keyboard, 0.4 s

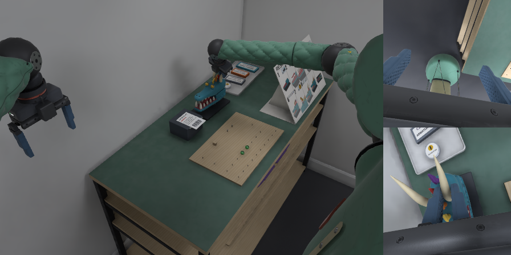R 122 826 1373, 16 87 46, 69 24 -69, 14. L -360 508 578, 0 100 0, 58 0 81, 110. Base. Camera 1007, -2 65 76, 100 4 0

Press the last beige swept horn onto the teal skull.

R> z15 L> w1
